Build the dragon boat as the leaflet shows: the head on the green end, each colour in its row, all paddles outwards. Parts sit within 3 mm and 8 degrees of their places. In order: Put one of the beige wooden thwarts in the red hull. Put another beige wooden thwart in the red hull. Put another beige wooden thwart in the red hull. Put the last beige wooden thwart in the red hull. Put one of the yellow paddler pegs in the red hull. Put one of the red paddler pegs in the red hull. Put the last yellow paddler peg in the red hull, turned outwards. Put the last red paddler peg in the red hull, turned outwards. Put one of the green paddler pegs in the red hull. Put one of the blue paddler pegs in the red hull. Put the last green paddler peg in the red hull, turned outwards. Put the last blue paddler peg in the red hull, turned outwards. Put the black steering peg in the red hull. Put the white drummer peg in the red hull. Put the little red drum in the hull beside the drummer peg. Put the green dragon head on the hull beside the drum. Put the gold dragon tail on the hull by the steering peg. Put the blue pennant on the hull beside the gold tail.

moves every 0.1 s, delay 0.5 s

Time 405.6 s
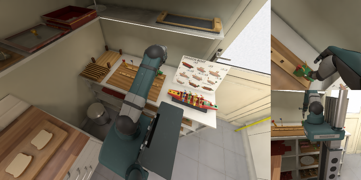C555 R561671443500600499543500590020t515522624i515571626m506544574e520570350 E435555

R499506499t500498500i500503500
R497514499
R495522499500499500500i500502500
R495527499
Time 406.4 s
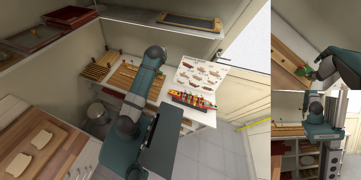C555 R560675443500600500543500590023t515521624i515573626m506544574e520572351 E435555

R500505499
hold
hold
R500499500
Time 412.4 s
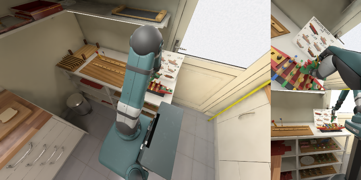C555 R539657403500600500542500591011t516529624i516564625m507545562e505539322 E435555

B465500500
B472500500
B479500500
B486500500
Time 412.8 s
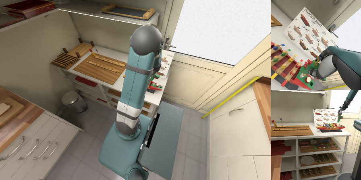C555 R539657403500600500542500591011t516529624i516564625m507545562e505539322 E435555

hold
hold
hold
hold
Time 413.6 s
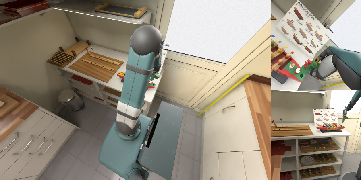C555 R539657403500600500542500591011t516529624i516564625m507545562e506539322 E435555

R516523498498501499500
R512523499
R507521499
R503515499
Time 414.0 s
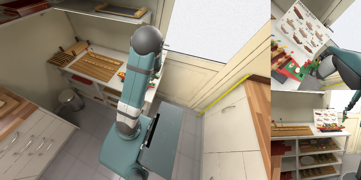C555 R541659403501600500542500591011t516529624i516564625m507545562e507540323 E435555

R501509499
hold
R500501500
hold
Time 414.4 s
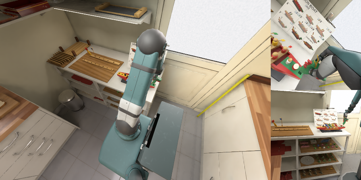C555 R545669403502600498543501590011t516529624i516564625m507545562e511545329 E435555

hold
hold
hold
Rt501516495
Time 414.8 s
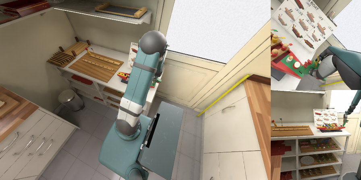C555 R546671403502600498543501590011t516529624i516564625m507545562e512546331 E435555

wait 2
R500500500499499499500
R500501500499498499500
R500502500499497498500
R500502500499497498500
R500504500
R500507499
hold
R500502500
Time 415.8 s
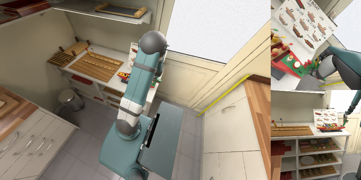C555 R546672402503600497541502591011t516529624i516564625m507545562e512547331 E435555

hold
hold
R499504500
R499507500
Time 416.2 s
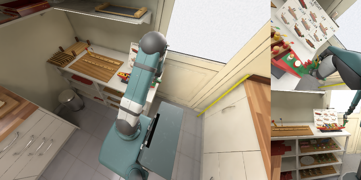C555 R546674402504600496539502592011t516529624i516564625m507545562e513548332 E435555

R499507501
R500505500
R500503500
hold
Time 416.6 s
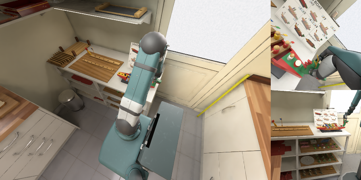C555 R546675402504600496539502592011t516529624i516564625m507545562e513548333 E435555

hold
Rt501514496i502486496
Rt501510497i501489497
Rt500508498i500492498
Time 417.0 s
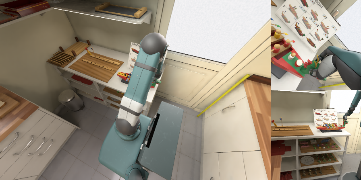C555 R546677403504600496539502592011t516529624i516564625m507545562e514549334 E435555

Rt500506499i500494499m500500501
Rt501505499i501495499m500500502
Rt501504499i501495499m500499503
Rt501503499i501497499m500500502
Rt500501500i500499500m500500499
Rt500499500i500501500
Rt500497500i500503500
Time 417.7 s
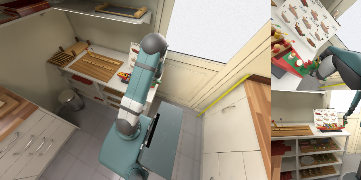C555 R546677403504600496539502592012t515528624i515565626m507545563e514549334 E435555

Rt500495500i500505500
Rt500493500i500508500m500499504
Rt500496500i500506500m500499507
Rm500499507
Rm499500506
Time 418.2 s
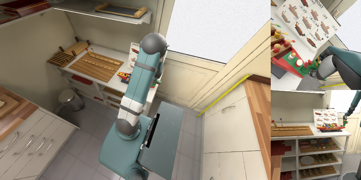C555 R546677403504600496539502592014t515526624i515566626m507545563e514550334 E435555

Rm499500504
R500498500
R499491500
R499483500m500500501
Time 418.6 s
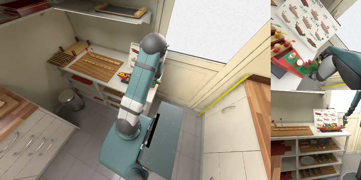C555 R546677403504600496539502592023t515521624i515573626m507543569e514550334 E435555

R498475502501500500500
R495470505
R486474515501499502500
R478481525502499503500
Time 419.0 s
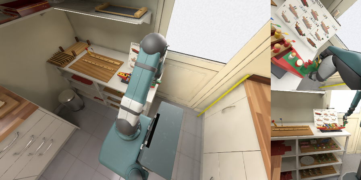C555 R546676403504600496539502592024t515520624i515574626m506543573e513549333 E435555

R471489534503499504500
R465495539504499505500
R463500541504499505500
R463501542504499506500
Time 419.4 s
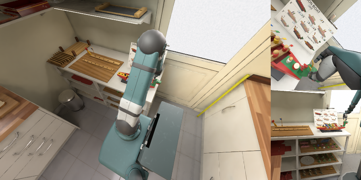C555 R544665405504600498539501592024t515520624i515574626m506543574e509544328 E435555

R462501542504500506500
R462501541504500506500
R463501541504500506500
R463501541504501506500
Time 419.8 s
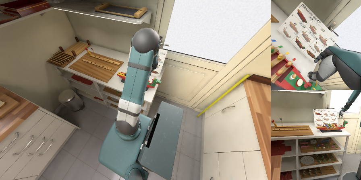C555 R531661420497600502537499593024t515520624i515574626m506543574e504546334 E435555

R463501541503501507500
R463501541503501507500
R463502541504502507500
R463502541504502507500
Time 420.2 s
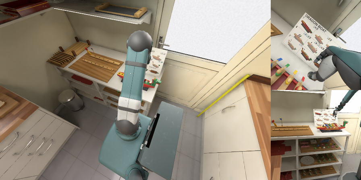C555 R515662438489599507537498593024t515520624i515574626m506543574e499553343 E435555

R464501541503502507500
R464501541503502507500
R465501540503502507500
R467501537503502506500
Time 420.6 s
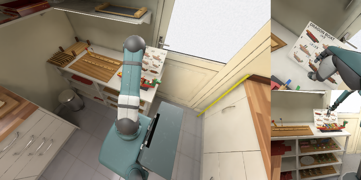C555 R499662456479597511539498592024t515520624i515574626m506543574e494562352 E435555

R473501531502502506500
R479501525502502505500
R486501517
R491501510501501502500
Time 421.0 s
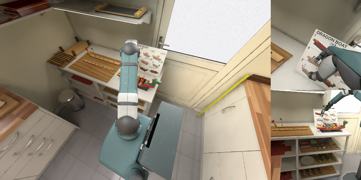C555 R483662474470594515542499591024t515520624i515574626m506543574e488576361 E435555

R496500504
hold
hold
R500500500 B502500500
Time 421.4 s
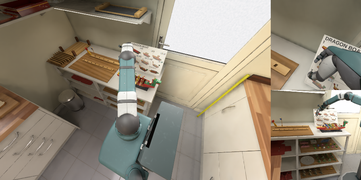C555 R472663487464591518544500590024t515520624i515574626m506543574e484590366 E435555

B507500500
B514500500
B522500500
B530500500
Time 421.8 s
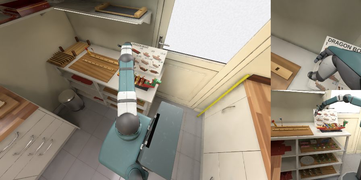C555 R470663488462591519545500589024t515520624i515574626m506543574e484592366 E435555

B537500501
B543500501
B549500501
B554500500
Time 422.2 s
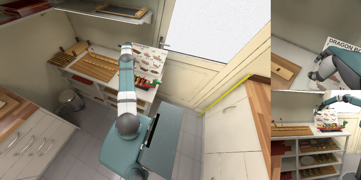C555 R470663488462591519545500589024t515520624i515574626m506543574e482592367 E435555

B559500500
B563500501
B566500501
B569500501
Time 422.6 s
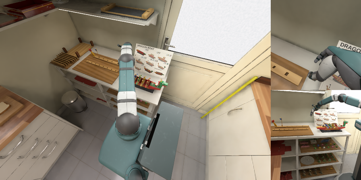C555 R470663488462591519545500589024t515520624i515574626m506543574e481592368 E435555

B571500501
B572500501
B571500501
B571500501
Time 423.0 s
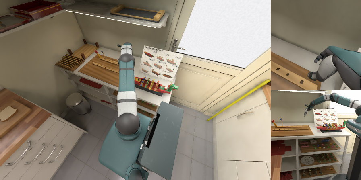C555 R470663488462591519545500589024t515520624i515574626m506543574e481592368 E435555

B569500501
B566500500
B563500500
B559500501
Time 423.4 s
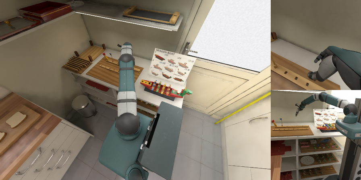C555 R470663488462591519545500589024t515520624i515574626m506543574e480592368 E435555

B554500501
B548500500
B542500500
B536500500
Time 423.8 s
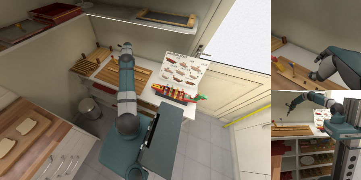C555 R471663488463591519545500589024t515520624i515574626m506543574e481592368 E435555

B529500501
B522500501
B514500500
hold
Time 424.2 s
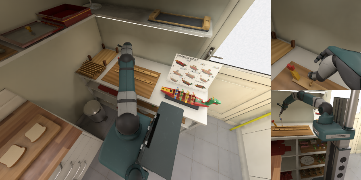C555 R471663488462591519545500589024t515520624i515574626m506543574e482592367 E435555

hold
hold
hold
hold
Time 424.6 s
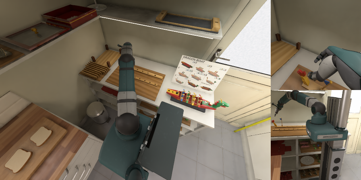C555 R471663488463591519545500589024t515520624i515574626m506543574e484592366 E435555

R500507500t501504500i500494499
R500515499
R498527499t500504500
R496537499t501507499i501493499m500501499
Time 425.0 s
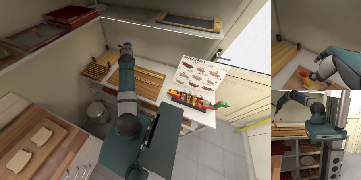C555 R470663488462591519545500589024t515520624i515574626m506543574e484592366 E435555

R495539500t500501500i500499500m500501500
R495535501500500500500t501512497i501489497m500500499
R494527501t499498501i499502501m500500501
R494520502501499500500t500509498i500492498m500500499
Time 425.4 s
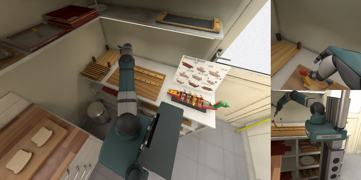C555 R470667488462591519545500589018t515524624i516570625m506543574e484596367 E435555

R495513502t499494502i499506502m500500501
R496509501
R498504501
R499501501500500500500t500497500
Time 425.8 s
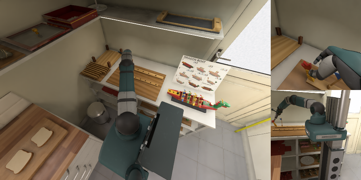C555 R468683488462591518544501590007t516531623i516562623m506543573e483607369 E435555

hold
hold
hold
hold
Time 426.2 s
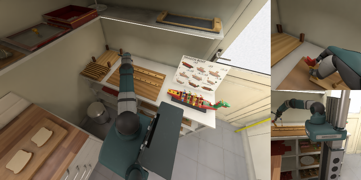C555 R466689489462591518543500590013t515527625i515567625m506543574e482613369 E435555

R499500500
R498500501
hold
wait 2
Rt500505500i500494500
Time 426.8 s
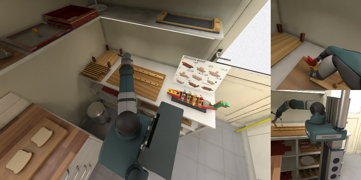C555 R466689489462591518543500590016t515525624i515568626m506543574e482614369 E435555

hold
Rt500505500i500494500
Rt500504500i500494500
Rt500504500i500494500
Rt500504500i500498499
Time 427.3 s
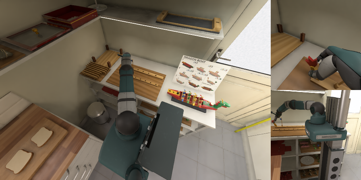C555 R466689489462590518543500590015t515525624i515568626m506543574e482614369 E435555

Rt500501500i501496499
Rt500504499i501491498m500500499
Rt501509497i502487496m500500497
Rt501511496i502485495
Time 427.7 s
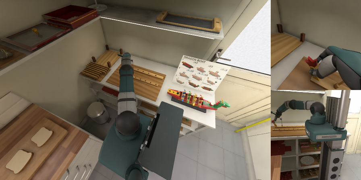C555 R466689490462590518543500590006t515532624i515561626m506543574e482614369 E435555

Rt501511496m500500497
Rm500500497
Rm500500497
Rm500500497
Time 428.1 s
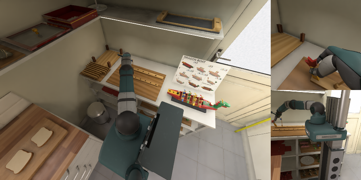C555 R466689490462590518543500590004t515533624i516559626m506544572e482614369 E435555

hold
Rm500500497
hold
R499497499m500500497
R499492499
R499485498m500501497
R499479497
R500478490
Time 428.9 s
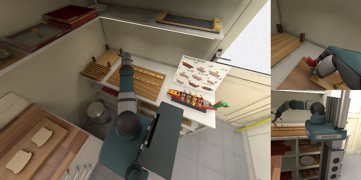C555 R466689490462590518543500590004t515533624i516559626m506544566e482614369 E435555

R500479476
R500479463
R500482453499499500500
R500485450
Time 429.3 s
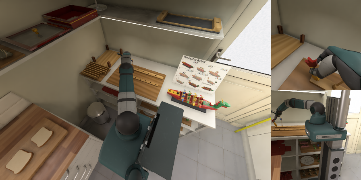C555 R466683489462590519543500590004t515532624i516558626m506545563e482608369 E435555

R500487449499499500500
R499487449
R499487449499499499500
R499487451499498499500
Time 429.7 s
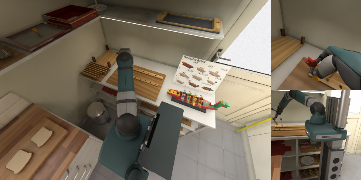C555 R466675475461590519543500590004t515532624i516558626m506545563e482582363 E435555

R499488454
R499490459
R498492467
R498494476499499500500
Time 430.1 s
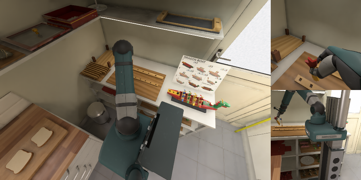C555 R466669452461590519542499591004t515532624i516558626m506545563e482562352 E435555

R499496485
R499498492
hold
hold
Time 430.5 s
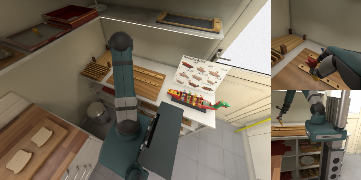C555 R466664435461591518541499591004t515532624i516558626m506545563e482550342 E435555

hold
hold
hold
Rt502512497i502488496
